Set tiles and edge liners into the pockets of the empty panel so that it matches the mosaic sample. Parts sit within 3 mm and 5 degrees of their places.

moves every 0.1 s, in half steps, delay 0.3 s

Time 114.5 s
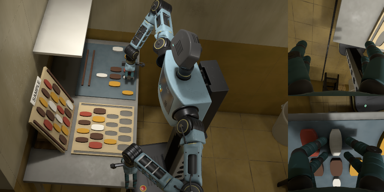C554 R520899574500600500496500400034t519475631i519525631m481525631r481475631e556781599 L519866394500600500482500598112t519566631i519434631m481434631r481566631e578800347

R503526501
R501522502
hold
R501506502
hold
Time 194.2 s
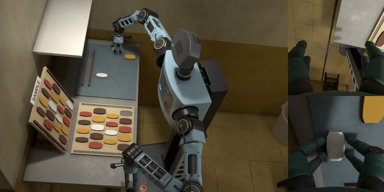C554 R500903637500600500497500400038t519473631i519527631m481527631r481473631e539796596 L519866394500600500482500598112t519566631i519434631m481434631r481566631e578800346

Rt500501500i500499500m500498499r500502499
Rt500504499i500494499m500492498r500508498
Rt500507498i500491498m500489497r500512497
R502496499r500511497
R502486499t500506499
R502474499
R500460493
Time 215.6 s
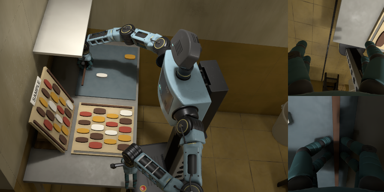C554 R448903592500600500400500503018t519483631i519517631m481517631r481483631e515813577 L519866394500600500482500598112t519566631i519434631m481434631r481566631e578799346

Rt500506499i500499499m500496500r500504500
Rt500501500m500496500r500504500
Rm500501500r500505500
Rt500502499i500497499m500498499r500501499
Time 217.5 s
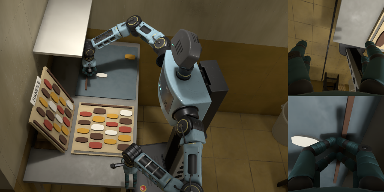C554 R459895567499600501402499479000t519494629i519507629m481507629r481494629e524804587 L519866394500600500482500598112t519566631i519434631m481434631r481566631e578799347

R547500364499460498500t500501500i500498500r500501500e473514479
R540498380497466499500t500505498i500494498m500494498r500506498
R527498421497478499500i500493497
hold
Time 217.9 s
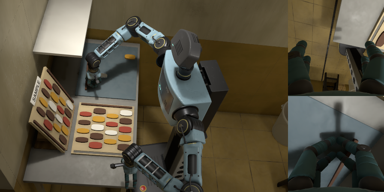C554 R467895545500600501409500458000t519494632i519508632m481507631r481493631e522806586 L519866394500600500482500598112t519566631i519434631m481434631r481566631e578799347

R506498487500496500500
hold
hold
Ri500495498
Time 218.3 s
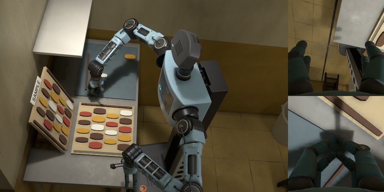C554 R470895535500600500414500449000t519495631i519507631m481506631r481494631e519807584 L519866394500600500482500598112t519566631i519434631m481434631r481566631e578800346

Rm500496498
R497498507500504500500t500499499i500499499m500500499r500500499
R490500515500510500500t500491500i500507500m500507500r500493500
R480500528500518500500t500487500i500511500m500511500r500489500
R471500541500526500500i500510500r500490500
R461498551500534500500
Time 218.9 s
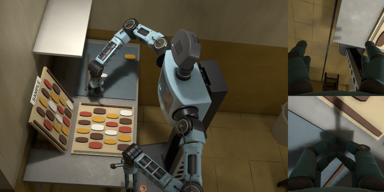C554 R469895536500600500413500451000t519492631i519508631m481508631r481492631e519807583 L519866394500600500482500598112t519566631i519434631m481434631r481566631e578800346

R456498559500540500500t500499500
R454500563501542502500i500501500
R452500564501542502500
R454500560501540502500i500499500
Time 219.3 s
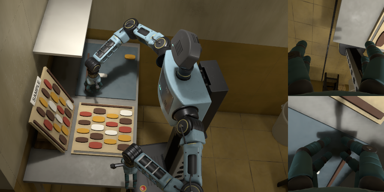C554 R463895543501600500406501466020t519482631i519518631m481517631r481483631e519807583 L519866394500600500482500598112t519566631i519434631m481434631r481566631e578800346

R460500554501536502500
R469500542500528500500
R480500528501520502500
R489500516
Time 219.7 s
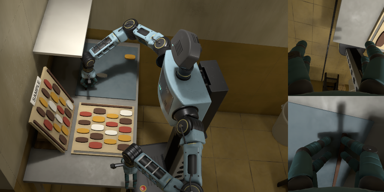C554 R456896553500600500401500488019t519482631i519518631m481518631r481482631e518808582 L519866394500600500482500598112t519566631i519434631m481434631r481566631e578800346

hold
hold
hold
R502498503
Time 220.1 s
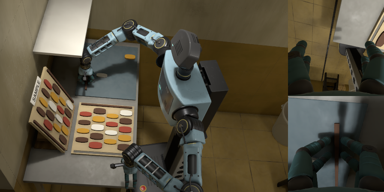C554 R453896556500600500400500497019t519482631i519517631m481518631r481482631e517808582 L519866394500600500482500598112t519566631i519434631m481434631r481566631e578800346

R502500527
R502502555
R500506586
R499512603
R499518608
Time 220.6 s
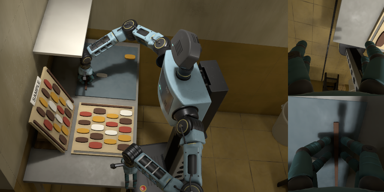C554 R453896558500600500400500496019t519482631i519517631m481518631r481482631e518808582 L519866394500600500482500598112t519566631i519434631m481434631r481566631e578800346

R501522602500500500500
R501524579
R501524553
R502520527
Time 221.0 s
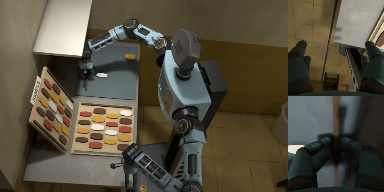C554 R452898574500600500400500497019t519482631i519517631m481518631r481482631e520808583 L519866394500600500482500598112t519566631i519434631m481434631r481566631e578799346

R502516511
hold
hold
hold
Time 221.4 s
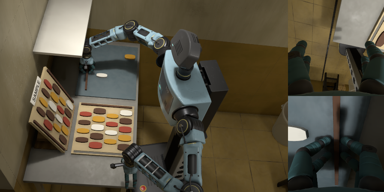C554 R452902583500600500400500496019t519482631i519517631m481518631r481482631e519810582 L519866394500600500482500598112t519566631i519434631m481434631r481566631e578800346

Rt500505500i500495500m500495500r500505500
hold
Rt500505500i500495500m500495500
Rt500505500i500499500m500495500r500505500
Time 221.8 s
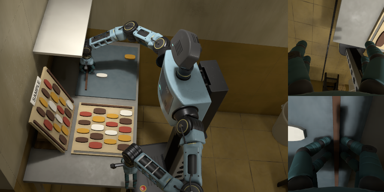C554 R452903583500600500400500497017t519483631i519516631m481517631r481483631e519810582 L519866394500600500482500598112t519566631i519434631m481434631r481566631e578800346

Rt500505500m500495500r500505500
Rt500501499i500498499m500499499r500501500
Rt500504498i500492497m500493497r500504498
Rt500507497i500487495m500488495r500509496
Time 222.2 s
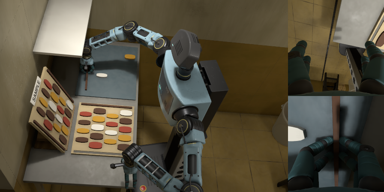C554 R452903583500600500400500496009t519489632i519514632m481514632r481488632e519810582 L519866394500600500482500598112t519566631i519434631m481434631r481566631e578800346

hold
R503488501i500489496r500509496
R503478498m500490496
R505466492
R510460482500496500500e510472517
R522462454500488500500
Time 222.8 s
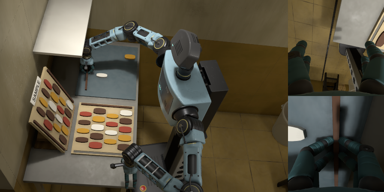C554 R452902583500600500400500497007t519489631i519512631m481512631r481488631e519810582 L519866394500600500482500598112t519566631i519434631m481434631r481566631e578800346

R534470428500478500500
R547482399500470500500
R552490380497464499500
R555494367497462499500
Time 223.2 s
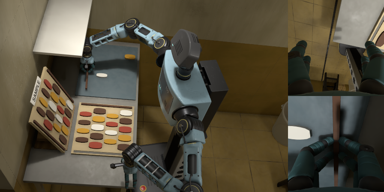C554 R454897579500600501400500493007t519489631i519512631m481512631r481488631e522805586 L519866394500600500482500598112t519566631i519434631m481434631r481566631e578799347

R555496362499460498500
R552498361499460498500
R550500362499460498500
R549500363499460498500e471520475
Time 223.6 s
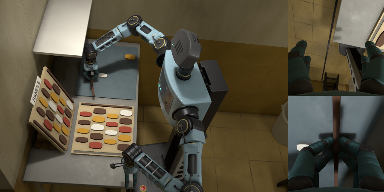C554 R461895561499600500403499474007t519489631i519512631m481512631r481488631e524804587 L519866394500600500482500598112t519566631i519434631m481434631r481566631e578799347

R546498363498460501500e464522468
R543496362498460501500
R539496362498460501500
R537498363499458498500
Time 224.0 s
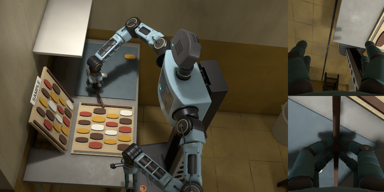C554 R469896538500600500412500453007t519489631i519512631m481512631r481488631e520808584 L519866394500600500482500598112t519566631i519434631m481434631r481566631e578800347

R535498364499458498500
R532498364499460498500
R531498365498460501500
R526498365498460501500e450530409
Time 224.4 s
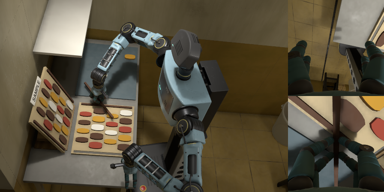C554 R476895516500600500425500434007t519489631i519512631m481512631r481488631e513813575 L519866394500600500482500598112t519566631i519434631m481434631r481566631e578800347

R525498366498460501500e452526401
R522498366500460500500e455522394
R520496367500460500500e462520387
R518498368498460501500e469518383
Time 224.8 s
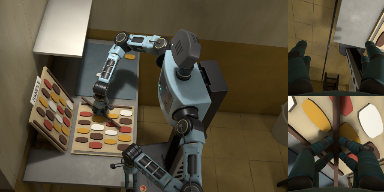C554 R480895494500600500441500419007t519489631i519512631m481512631r481488631e505819561 L519866394500600500482500598112t519566631i519434631m481434631r481566631e578800346

R516496367498460501500
R513496366498460501500
R511498367498460501500
R508500369498460501500
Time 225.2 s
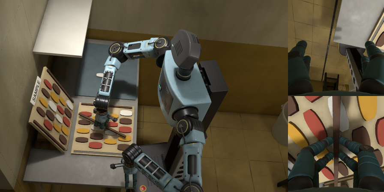C554 R483895473500600500461500408007t519489631i519512631m481512631r481488631e500822542 L519866394500600500482500598112t519566631i519434631m481434631r481566631e578800346

R505504376498462501500
R503508396498468501500
R501512420497476502500
R502512452497484502500
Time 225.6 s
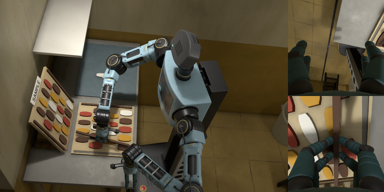C554 R485896451501600501483501402007t519489631i519512631m481512631r481488631e500823521 L519867394500600500482500598112t519566631i519434631m481434631r481566631e578800346

R500512477
hold
R500504500
hold
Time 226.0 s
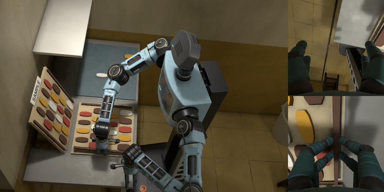C554 R485898438500600500496500400007t519489631i519512631m481512631r481488631e503823510 L520867394500600500482500598112t519566631i519434631m481434631r481566631e578800346

hold
hold
hold
hold
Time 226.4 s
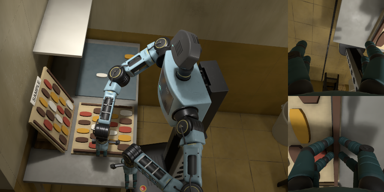C554 R485899437500600499497499400007t519489631i519512631m481512631r481488631e503823510 L519867394500600500482500598112t519566631i519434631m481434631r481566631e578800346

R502498503
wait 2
R503506505501498497500
R504512507
R506516506501498497500
R503514505
R499508503
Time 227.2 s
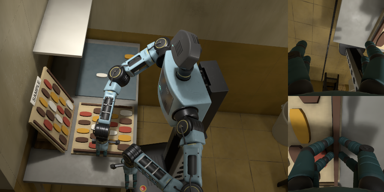C554 R485899438501600500497500400007t519489631i519512631m481512631r481488631e503824510 L519866394500600500482500598112t519566631i519434631m481434631r481566631e578800346

R494504501
R494502501
R498502501499500503500t500505498i500493497m500493497r500507497
Rt500502499i500497499m500498499r500502499
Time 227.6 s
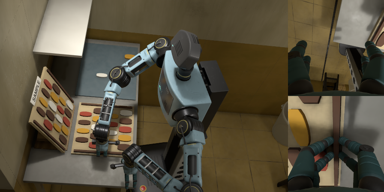C554 R485902438501600500498500400007t519489631i519512631m481512631r481488631e504824509 L519866394500600500482500598112t519566631i519434631m481434631r481566631e578800346

R502500503499500503500t500499500i500501500m500501500r500499500
Rt500497500i500503500m500503500r500497500
Rt500496500i500504500m500504500r500496500
hold
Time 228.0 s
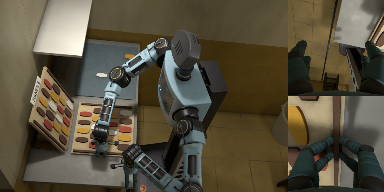C554 R484902438500600500498500400008t519488631i519513631m481513631r481488631e504824509 L519867394500600500482500598112t519566631i519434631m481434631r481566631e578800346

Rt500497500i500501500r500498500
hold
R501498502
R501488502
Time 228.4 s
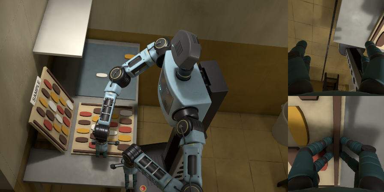C554 R484902438500600500498500400016t519484631i519517631m481516631r481485631e504824509 L519867394500600500482500598112t519566631i519434631m481434631r481566631e578800346

R502476503t500494500i500506500m500505500r500493501
R506458506t500483500i500517500m500517500r500481501e483480515
R513446513t500472500i500528500m500528500r500471500
R525434527t500466500i500536500m500536500r500464500
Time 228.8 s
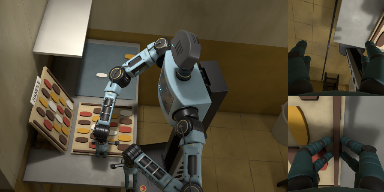C554 R484901438500600500498500400020t519482631i519518631m481518631r481483631e503824509 L519867394500600500482500598112t519566631i519434631m481434631r481566631e578800346

R539428542t500469500i500535499m500535499r500465499
R556422558
R567422569t500489499
R573420575
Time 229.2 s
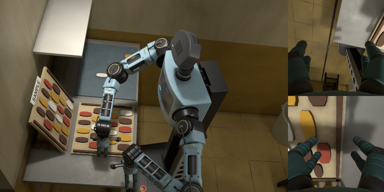C554 R487891441499600499498499400092t519445632i519553633m481553632r481447632e499821516 L519867394500600500482500598112t519566631i519434631m481434631r481566631e578800346

R575420578m500502500
R575420578503502498500
R575422578
R577422577e496476559
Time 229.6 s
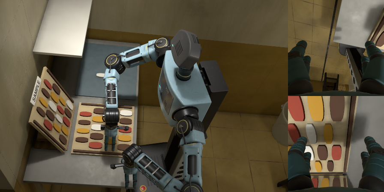C554 R498878452499600499498499400112t519434631i519565631m481566631r481434631e496818529 L519866394500600500482500598112t519566631i519434631m481434631r481566631e578800346

R575422578e496474556
R573426575
R566432567
R554448554
